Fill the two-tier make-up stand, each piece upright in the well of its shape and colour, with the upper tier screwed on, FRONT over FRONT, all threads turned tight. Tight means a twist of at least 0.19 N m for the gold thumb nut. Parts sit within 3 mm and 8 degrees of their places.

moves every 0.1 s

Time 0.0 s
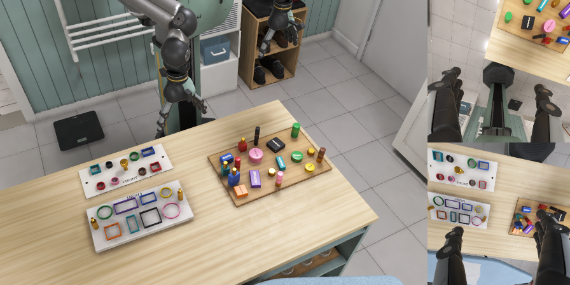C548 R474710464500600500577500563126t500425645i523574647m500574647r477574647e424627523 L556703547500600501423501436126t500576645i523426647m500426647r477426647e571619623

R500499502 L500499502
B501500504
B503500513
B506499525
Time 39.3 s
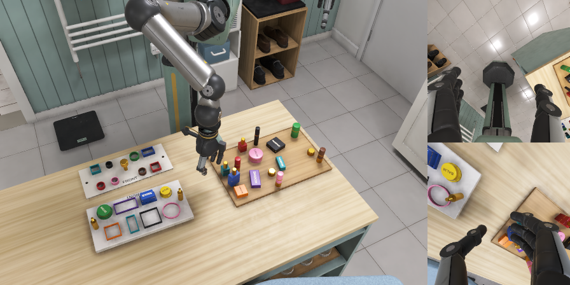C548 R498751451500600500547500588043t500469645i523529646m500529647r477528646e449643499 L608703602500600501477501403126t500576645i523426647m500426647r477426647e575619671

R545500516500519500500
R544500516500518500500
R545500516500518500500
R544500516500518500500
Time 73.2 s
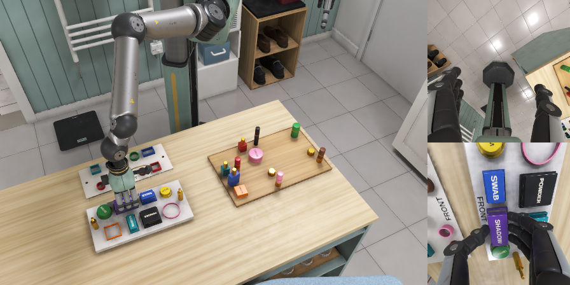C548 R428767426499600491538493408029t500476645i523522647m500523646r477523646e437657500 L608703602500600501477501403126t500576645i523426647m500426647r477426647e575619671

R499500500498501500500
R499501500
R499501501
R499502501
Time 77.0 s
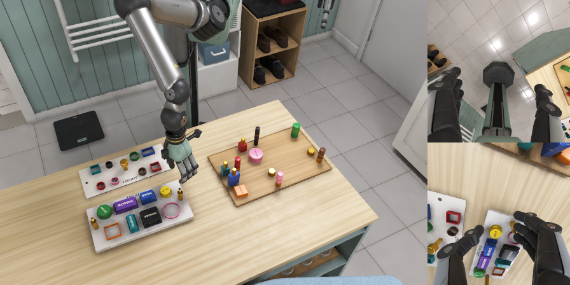C548 R474756449501600493574495433053t500464645i523535647m500535647r477534647e441640508 L608703602500600501477501403126t500576645i523426647m500426647r477426647e575619671

R547499524502486500500
R546499524502487500500
R547499524501487500500
R547499524501486500500
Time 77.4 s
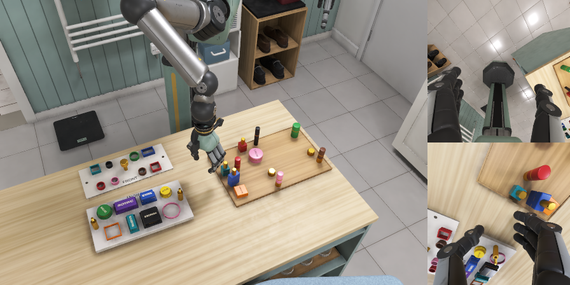C548 R495756459501600496586497449053t500464645i523535647m500535647r477534647e447640503 L608703602500600501477501403126t500576645i523426647m500426647r477426647e575619671

R546499524501487500500
R547499524501487501500
R547499524501486501500
R548499524502486500500
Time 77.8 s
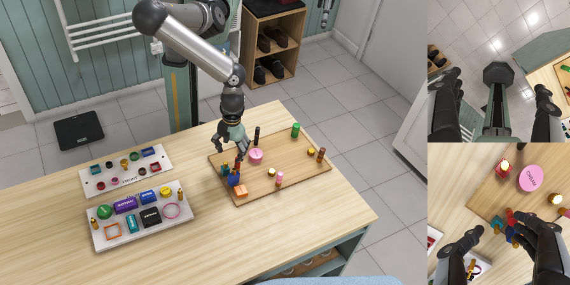C548 R516756469501600498595499468053t500464645i523535647m500535647r477534647e456644494 L608703602500600501477501403126t500576645i523426647m500426647r477426647e575619671

R546498523501487500500
R543503522501488501500
R536514519501489501500
R525520513500493500500
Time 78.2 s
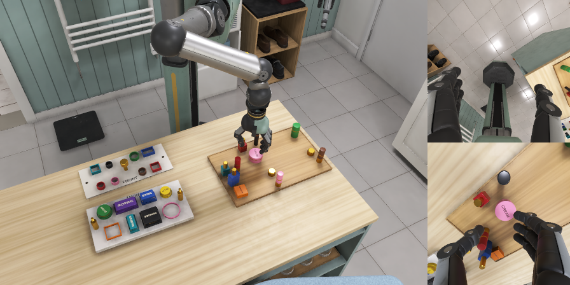C548 R535759479499600500599501487053t500464645i523535647m500535647r477534647e468655483 L609703602500600501477501403126t500576645i523426647m500426647r477426647e575619671

R512520507500497500500
R502514503
R499506501
R499500501
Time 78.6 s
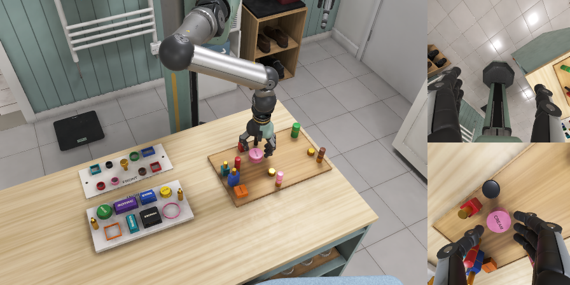C548 R538765480499600500599501489053t500464645i523535647m500535647r477534647e472661480 L608703602500600501477501403126t500576645i523426647m500426647r477426647e575619671

hold
hold
hold
hold
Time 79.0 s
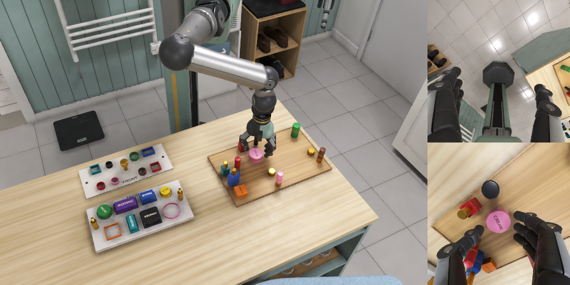C548 R538765480499600500599501489053t500464645i523535647m500535647r477534647e472661480 L609703602500600501477501403126t500576645i523426647m500426647r477426647e575619671

hold
hold
hold
R499507502500499499500t500497500i500502500m500503500r500503500
R498514502t500496500i500503500r500504500
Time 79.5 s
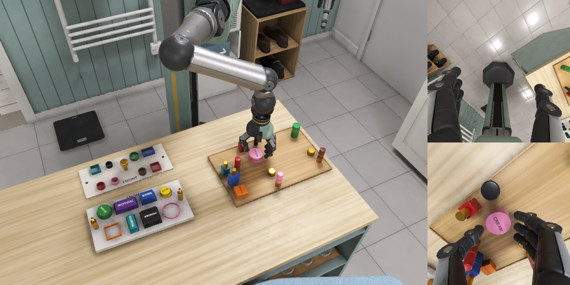C548 R538767480500600500599500490055t500463645i523535647m500536647r477535647e472662480 L608703602500600501477501403126t500576645i523426647m500426647r477426647e575619671

R498515502m500503500
R499512501r500502500
R499507501
hold
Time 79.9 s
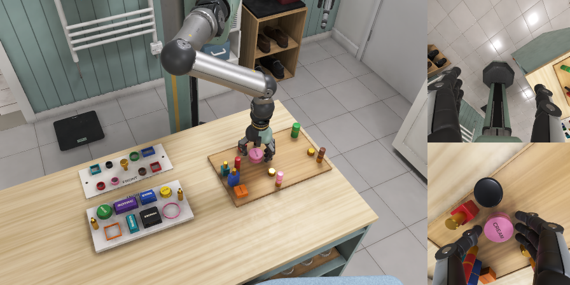C548 R538772480500600500600500490059t500461645i523537647m500538647r477538647e473665479 L609703602500600501477501403126t500576645i523426647m500426647r477426647e575619671

hold
hold
Rt500504500i500496500m500496500r500497500
Rt500507500i500493500m500493500r500493500
Rt500510500i500490500m500490500r500490500
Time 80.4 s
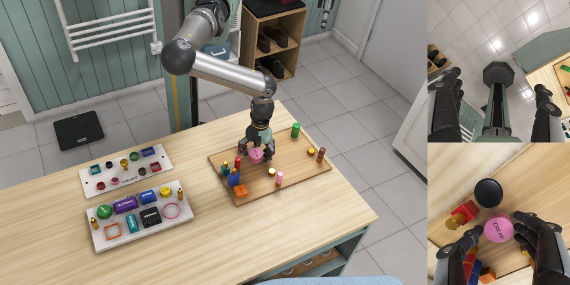C548 R538772480500600500599500490052t500464645i523533647m500534647r477534647e473665479 L608703602500600501477501403126t500576645i523426647m500426647r477426647e575619671

Rt500512500i500489500m500489500r500488500
Rt500503500i500499500m500499500r500499500
Rt500507498i500500499m500496499r500500499
Rt500511497i500499499m500493498r500500499
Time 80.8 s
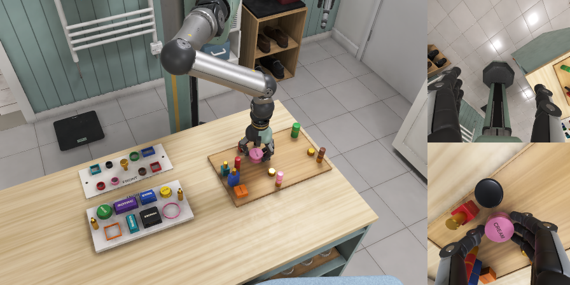C548 R538772480500600500599500490048t500468645i523529646m500533647r477529646e473664479 L608703602500600501477501403126t500576645i523426647m500426647r477426647e575619671

Rm500492498
Rt500512497i500494499m500487498r500495499
Rm500486497
R499492501i500495499m500484497r500496499
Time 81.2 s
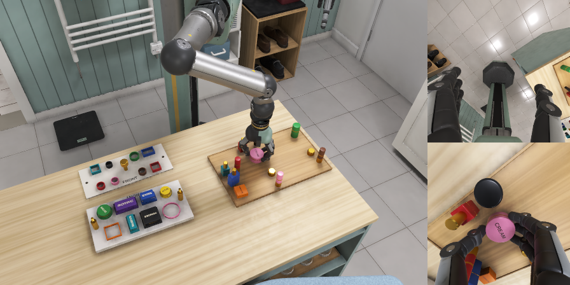C548 R538772480500600500599500490046t500470644i523525646m500534647r477526645e473665479 L608703602500600501477501403126t500576645i523426647m500426647r477426647e575619671

R498480501t500512497
R495467498r500497500
R489458494500502500500
R480459487500504500500
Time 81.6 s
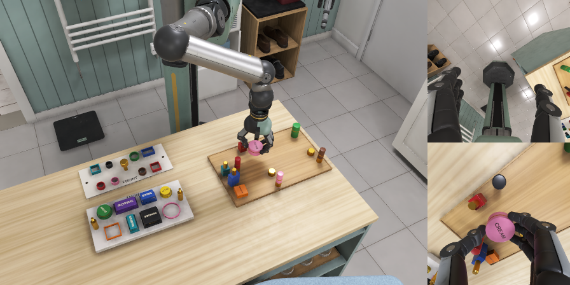C548 R535757478500600500599500488046t500470644i523525646m500534647r477525646e469655483 L609703602500600501477501403126t500576645i523426647m500426647r477426647e575619671

R471469479500505500500
R465479473500506500500
R461489470500507500500
R459495469500508500500
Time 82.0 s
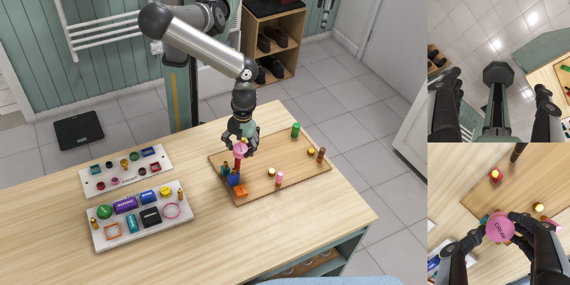C548 R519750465500600500598500478046t500470644i523525646m500534647r477525646e459644492 L608703602500600501477501403126t500576645i523426647m500426647r477426647e575619671

R460496469500507500500
R461496470500507500500
R460496470499508501500
R460496470499507501500
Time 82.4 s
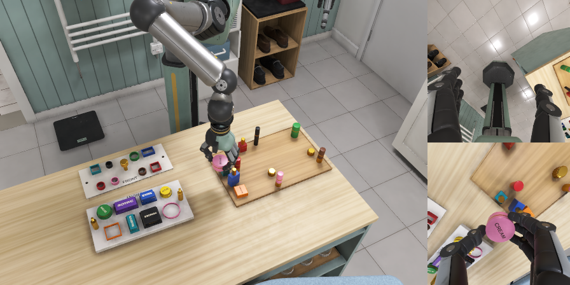C548 R502749451500600500595500467046t500470644i523525646m500534647r477525646e453641497 L608703602500600501477501403126t500576645i523426647m500426647r477426647e575619671

R460496469500507500500
R460496470500507500500
R459496469499508500500
R460496469499508500500
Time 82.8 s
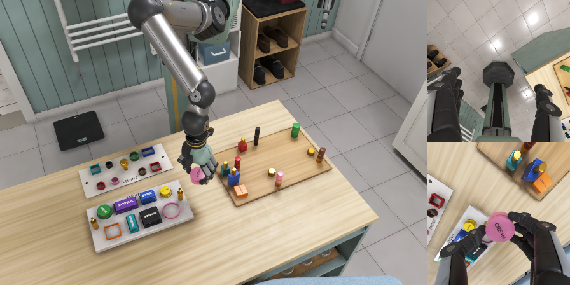C548 R484747437500600500590500457046t500470644i523525646m500534647r477525646e451641498 L608703602500600501477501403126t500576645i523426647m500426647r477426647e575619671

R460497469499507500500
R462504471499507501500
R465515473500507501500
R472526479500505500500
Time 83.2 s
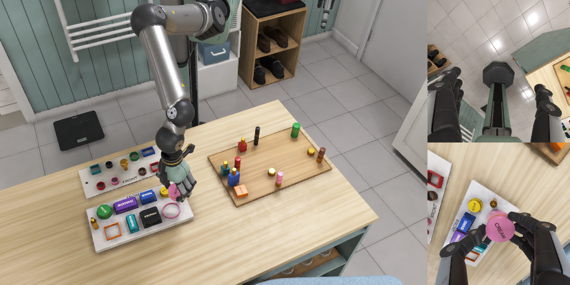C548 R468752424500600500585500448046t500470644i523525646m500534647r477525646e453646494 L608703602500600501477501403126t500576645i523426647m500426647r477426647e575619671

R482533488499503500500
R491532495
R497523499
R500513501
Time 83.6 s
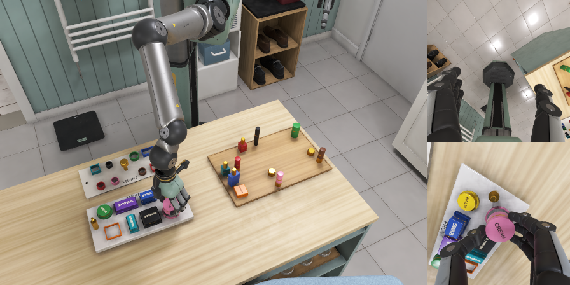C548 R465764421500600499584500446046t500470644i523525646m500534647r477525646e454655489 L608703602500600501477501403126t500576645i523426647m500426647r477426647e575619671

R500505502
R500502502
hold
hold
hold
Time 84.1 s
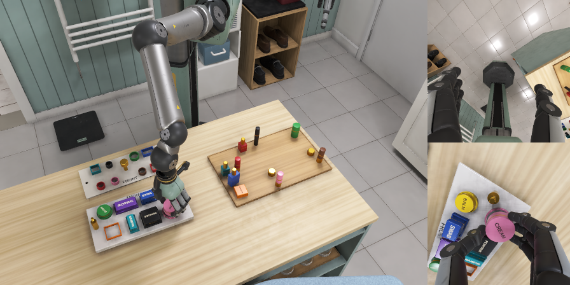C548 R465766421499600499584500446046t500470644i523525646m500534647r477525646e454656489 L608703602500600501477501403126t500576645i523426647m500426647r477426647e575619671

hold
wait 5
R497499502499500499500
R496500503499500498500
R497501503499500498500
